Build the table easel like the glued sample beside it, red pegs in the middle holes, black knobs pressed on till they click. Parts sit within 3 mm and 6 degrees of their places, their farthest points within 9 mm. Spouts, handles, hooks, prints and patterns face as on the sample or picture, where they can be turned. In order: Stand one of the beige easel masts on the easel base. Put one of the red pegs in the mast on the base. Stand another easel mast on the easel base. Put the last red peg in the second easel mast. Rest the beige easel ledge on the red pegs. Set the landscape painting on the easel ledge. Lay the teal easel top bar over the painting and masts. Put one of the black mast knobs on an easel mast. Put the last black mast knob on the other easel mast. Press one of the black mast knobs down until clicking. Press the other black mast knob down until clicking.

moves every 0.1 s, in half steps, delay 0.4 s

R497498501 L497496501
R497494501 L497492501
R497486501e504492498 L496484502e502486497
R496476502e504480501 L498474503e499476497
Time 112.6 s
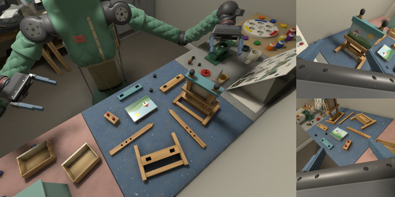C557 R393608330591542495494501400110e254671355 L577608382484540410402502519110e558674515

R496464502e504468501 L498462503e499464497
R496456502e504462498 L496456502e502458497
R497448501e506456492 L497446501e505450496
R497446501e508454491 L497444501e508448496
R497452501e506458495 L497450501e505452496
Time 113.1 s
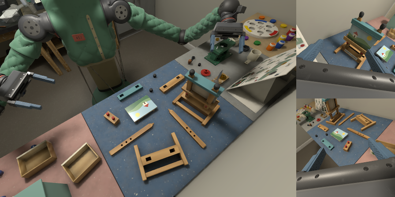C557 R393604330590542495494501400110e254668355 L577604382483540410402502519110e558672515

R496456502e504462498 L496456502e502458497
R496462502e504466501 L496460502e499462497
R497460501e504464501 L497458501e501458498
R497458501e506462499 L499456502e502456497
R496456502e505462496 L498454503e502456497
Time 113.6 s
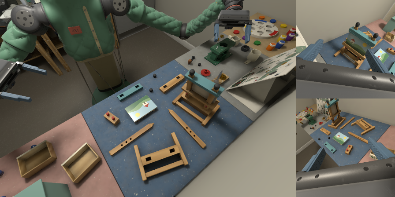C557 R393591330590542495494501400110e255655354 L577591381483540410402502519110e559659515

R498456503e505462496 L496454502e502458497
R497456501e505462496 L496454502e502456497
R497458501e506464499 L497456501e502458497
R496460502e504464501 L497458501e501458496
R496458502e504462501 L496456502e501458496
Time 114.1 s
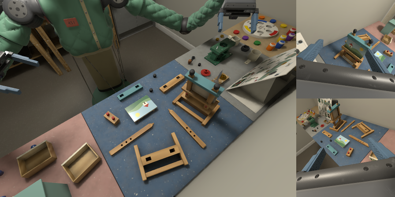C557 R393580330590542495494501400110e255644354 L577579382483540410402502519110e559648515

R496456502e504462498 L496456502e502456497
R497458501e505462496 L496456502e502456497
R497458501e506462499 L497456501e502458497
R496464502e503466502 L497462501e498462496
R496474502e502474504 L496472502e497470498
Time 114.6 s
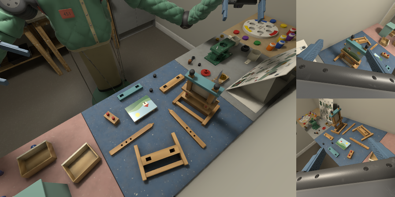C557 R393568330590542495494501400110e255633354 L577568382483540410402502519110e559637515

R497484501e504486501 L496484502e499482497
hold
hold
hold
R496496502
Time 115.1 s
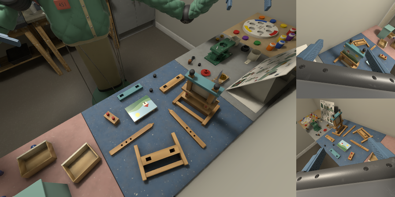C557 R393560330590542495494501400110e254623355 L577559382483540410402502519110e558627515

hold
R499500502499500502500 L493496503499502497500
R506504499498500506500 L486498500499504494500
R517512497495500511500 L475504497500508490500
R527522497493498517500 L462512496499512484500
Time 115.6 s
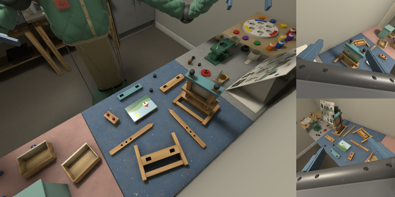C557 R393559330590542495494501400110e254622355 L577559381483540410402502519110e558626515

R538530494492498522500 L450518492498516479500
R545538492491498528500 L441522491497518476500
R549542492490498532500 L435526489498520472500
R546542493491496530500 L436530490497522469500
R543542493491496528500 L439532490496522471500
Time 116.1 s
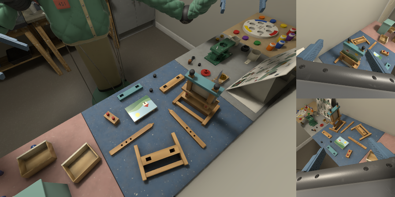C557 R398564329586551494495497400110e258619350 L571562380481541411404512526110e557627515

R548546494490494529500 L435536489496522471500
R552548492488494531500 L437536489496520471500
R552550492490494532500 L440540488495520468500e492514494
R552552492491494530460 L443542488495520468500e493514493
R553556490491492528460 L444542486497520469500e495508497
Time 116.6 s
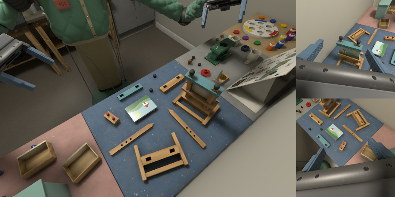C557 R412576327568572491500487401110e273613337 L555571377475545414418537543110e555631516

R553556490491492528460 L446542487497518469500
R550556491491492528460 L446544487497518469500
R549556492492490526465 L446544487497518469460
R552558492494490527500e565464472 L449544487498518467460
R552558492495492525500e560460473 L451542486498516467460
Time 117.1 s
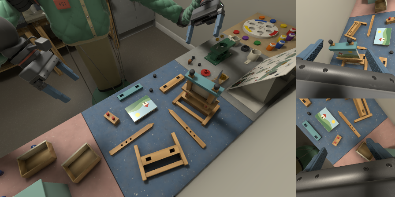C557 R428592324546588488512480403092e293609327 L540583373474549417442561554110e552634517

R547556491493490524500e556456475 L454540485499516470460
R546558493494490523500e561458479 L455540488500516471468
R547558491494490523500e573470485 L456540487500514471500
R548560494496490524500e573464485 L456540487500514471500
R546558493496490524500e574466488 L456538487502514470500
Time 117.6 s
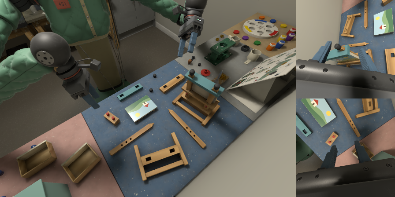C557 R443609321523596485526479406046e312602320 L526597368477555420473575560060e552634518

R544558492494490523500e578486496 L459536486502514470500
R546564493496488524500e589480498 L459536486502514470500
R547562491497488525500e589466498 L456536487503514471500
R544558492496490524500e590476504 L454536485504514469500
R542560495496490524500e594480509 L455536484505512467500
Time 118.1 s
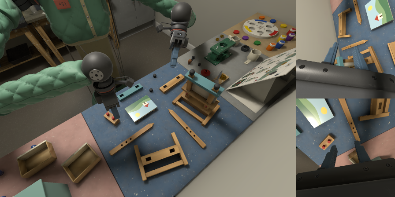C557 R456627318501598481540482410046e329592315 L515609364483562424504578562039e554632514

R543562493497490525500e603474513 L455536484507512468500
R540558491497490525500e601486519 L454536485508514467500
R535552492499492523500e593498523 L454536485508514467500
R526538498499494516500e574492519 L453532484510512468500
R516522499498496511500e556482514 L453530484512512469500
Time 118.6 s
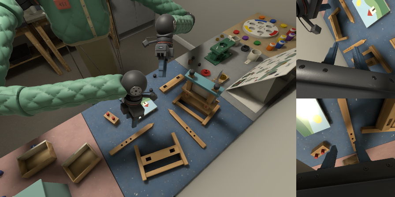C557 R469645316480595477552491415046e352585315 L504620359493569428534570563039e555633505

R508510498498498506500e541486511 L453528484512512469500
Re523502509 L453528484512512469500
L455526484513512470500
L457524485513512470500
L454522485515510471500
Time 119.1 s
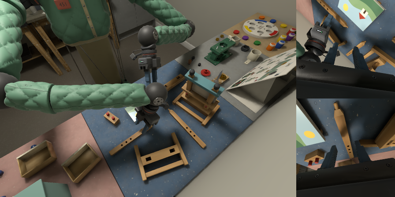C557 R477657314465590474558499419046e372579319 L492630354506575434560549563039e553637487

L454522485515510471500e491490418
L449522482514510473500e504464410
L441522479514510476500e503452400
L432522475514508480500e495448395
L420524472509506487500e488446390
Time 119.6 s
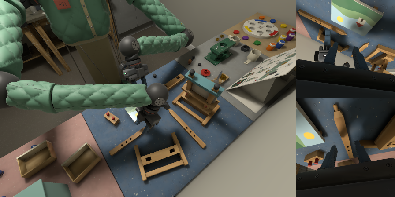C557 R478657314465590474558500419046e374579320 L480638350522579443577522560039e548640468

L412522469e481444390
L409520469503502499500e475442391
L411516470e469440394
L420512472e465444406
L433508478e467454424
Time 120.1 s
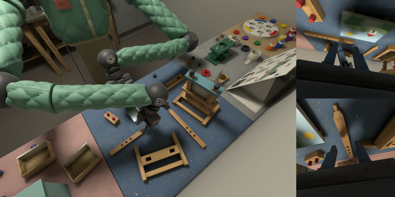C557 R478657314465590474558500419046e374579320 L462645343533579449584500555039e547628439

L456504487e478470454
L475500495500500500500e487484474
L488498499e494494491
hold
hold
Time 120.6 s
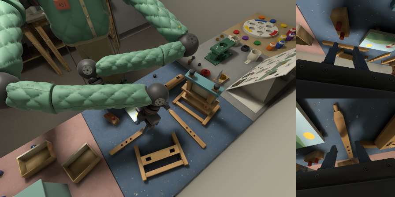C557 R478657314465590474558500419046e374579320 L441650335533580450584500554039e538613412

hold
hold
L497496501
R494494501 L494494501
hold
